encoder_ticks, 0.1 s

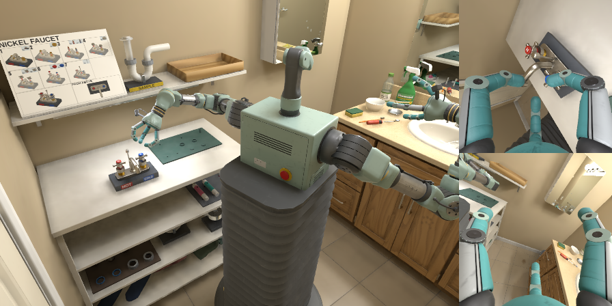R joints 41 46 19 117 -91 101 -133, 398 -249 422, 29 95 -9, 95 -30 -4, 142, tips 0 -82 147, 71 41 147, -71 41 147. L joints 65 50 98 114 -72 -73 92, -184 621 169, -73 0 -69, 41 81 -43, 40, tips 0 28 133, 24 -14 133, -24 -14 132. Torso joints 377. Base. Camera -793 -466 861, 63 56 -54, 66 -75 -1
2520,2566,2266,3374,1015,3195,532,142,0,-82,147,71,41,147,-71,41,147,2785,2612,3163,3347,1224,1213,3097,40,0,28,133,24,-14,133,-24,-14,132,377,0,0,2048

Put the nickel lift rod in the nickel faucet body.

2520,2567,2266,3374,1016,3195,532,142,0,-82,147,71,41,147,-71,41,147,2880,2653,3099,3416,1327,1147,2991,40,0,28,133,25,-14,133,-24,-14,132,377,0,0,2048
